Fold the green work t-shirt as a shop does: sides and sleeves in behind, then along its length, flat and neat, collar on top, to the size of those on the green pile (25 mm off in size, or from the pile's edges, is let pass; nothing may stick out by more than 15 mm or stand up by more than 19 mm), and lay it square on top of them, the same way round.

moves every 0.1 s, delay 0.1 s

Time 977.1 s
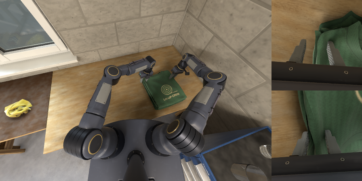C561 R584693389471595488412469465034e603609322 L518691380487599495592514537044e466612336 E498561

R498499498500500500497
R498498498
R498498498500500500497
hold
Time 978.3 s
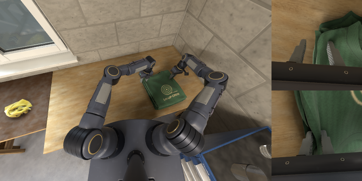C561 R583692388471595489412469464014e604608321 L518691380487599495592514537044e466612336 E498561

R498498499500500500497
R497498499
R497499498500500500497
R498499498
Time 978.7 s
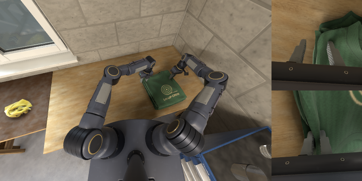C561 R582692388471595488412469465010e604608321 L518691380487599495592514537044e466612336 E498561

R498499498500500499497
hold
R499499499500500500500
R499499499
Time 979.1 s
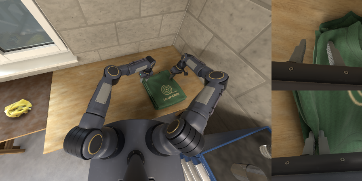C561 R581692388472595488412469465007e604607321 L518691380487599495592514537044e466612336 E498561

hold
hold
hold
R498499498e501505499
R497498498
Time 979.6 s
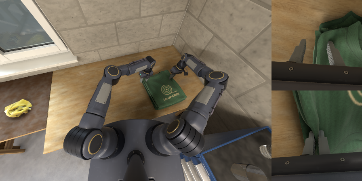C561 R581692388471595488412469465007e604608321 L518691380487599495592514537044e466612336 E498561

R496498497501500498500
R495498497502500496500
R495499497502500495500
R495499497502500494500
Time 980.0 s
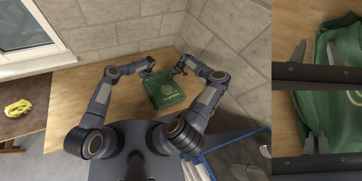C561 R580691387475596490411473464007e605606320 L518691380487599495592514537043e466612336 E498561

R495498498503500493500
R496498498504500492500
R497498498504500491500
R498497499504500490500
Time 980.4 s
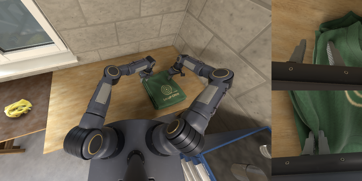C561 R579691387486599494408485463007e604601320 L518691380487599495592514537043e466612336 E498561

R499497499504500490500
R500498499503500491500
R500498499503500491500
R499498499503500492500
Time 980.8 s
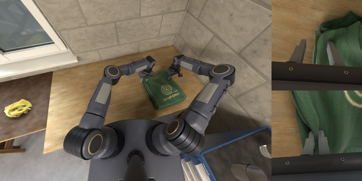C561 R579691387500600500407500463007e602595321 L518691380487599495592514537043e466612336 E498561

R499498499503500495500
hold
hold
hold
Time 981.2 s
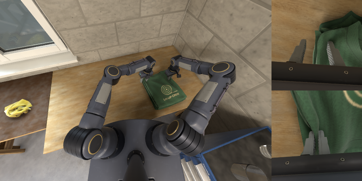C561 R579690387506600503407507463007e600592322 L518691380487599495592514537043e466612336 E498561

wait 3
R500499500500500499524
R501499500500500498500
R503498501501500498500
R505498501501500498500
R505498501501500498500
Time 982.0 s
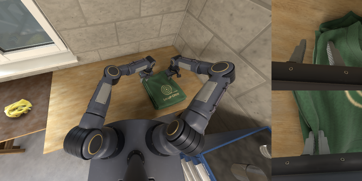C561 R580690387508600503408509463007e599592322 L518691380487599495592514537043e466612336 E498561

R502498501
hold
R500499499
hold
hold
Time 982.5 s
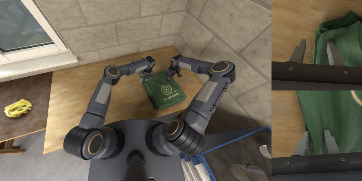C561 R581690388510599504408511463031e599591322 L518691380487599495592514537043e466612336 E498561

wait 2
R500499499500500499532
R501500500501500498500
R503500501501500498500
R506499502501500498500
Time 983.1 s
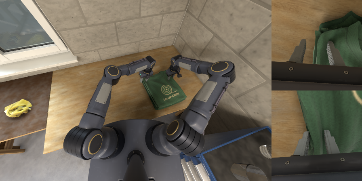C561 R582690388511599504408512463031e599591322 L518691380487599495592514537043e466612336 E498561

R507498502
R506498501
R503498500
hold
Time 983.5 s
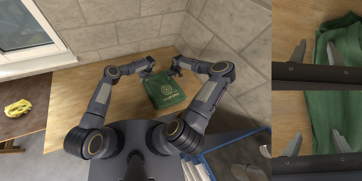C561 R585690389513599505408514463063e599591322 L518691380487599495592514537043e466612336 E498561

hold
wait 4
R499497499500500501500 L499497499501500499500
R499495500499500502500 L499495499
R500492500499500503500 L499492499501500497500
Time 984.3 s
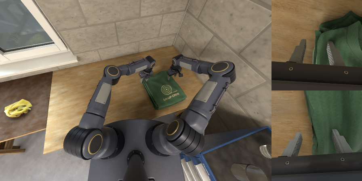C561 R585690389512599505408513463063e599591322 L518691380487599495592513537043e465612336 E498561

R500490500499500504500 L500489498502500496500
R501485503498500504500 L499484497502500496500
R501482505498500504500e502504500 L500481494502500496500
R501481508499500504500 L501480489502500495500
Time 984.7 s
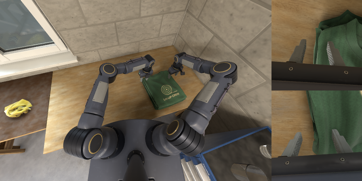C561 R585686390507600503408508463063e600591321 L518687380491600498593509537043e460608337 E498561

R501482510499500504500 L502480485501500495500
R499484512498500503500 L501483484501500497500
R499488511499500502500 L502488486501500498500e491494500
R499493506 L501493491
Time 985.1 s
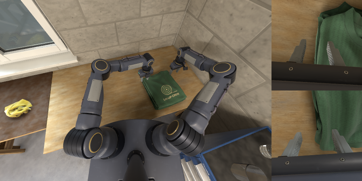C561 R586678395501600500407501463063e600592322 L519678375498600500593501537043e453601337 E498561

hold
hold
hold
R501496492 L504496493
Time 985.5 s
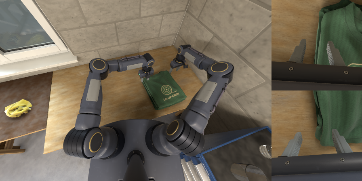C561 R586677397500600500407500463063e599593323 L519677372499600501593501537043e451601337 E498561

R503492484 L509492487
R505489478 L514488482
R505488476 L515487479
R505488476 L516487478
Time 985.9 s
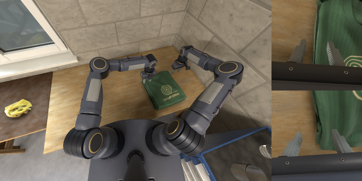C561 R587674391500600500407500463063e602588318 L523674368499600501593501537043e453598337 E498561

R505488476e511487482 L516487478e508495499
R505489477e510489484 L514488481
R503491482 L510491484
R501494490 L505494491
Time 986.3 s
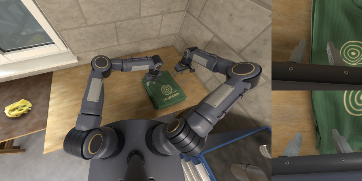C561 R590670381500600500407500463063e607581310 L530669359499600501593501537043e457595336 E498561

hold
R499499499
hold
R499500500
R498502506
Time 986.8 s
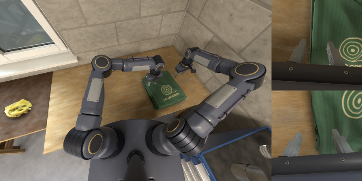C561 R590668379500600500407500463063e608579308 L532667357499600501593501537043e458594336 E498561

R497504513500500499500
R496508518500500498500
R496510520
R496513520501500499500
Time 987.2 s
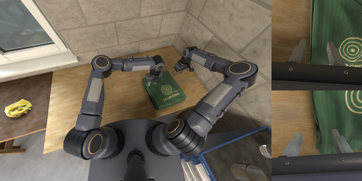C561 R589671384501600500407501463063e605583313 L532667357499600501593501537043e458594336 E498561

R497515520501500498500
R498516518501500498500
R498517515501500498500
R498517512
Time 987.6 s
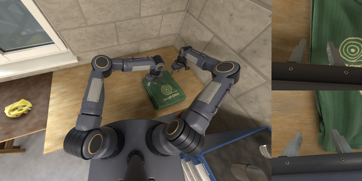C561 R589678393503600500407503463063e600590321 L532667357499600501593501537043e458594336 E498561

R499514509501500499500
R499512504e498515505
R499511501
R500510499
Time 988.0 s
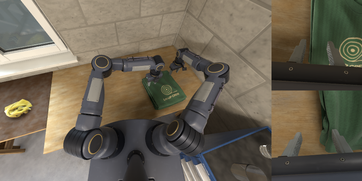C561 R588685398505600501407505463063e598597325 L532667357499600501593501537043e458594336 E498561

R501507499
R501506499
R501504500
R501502500
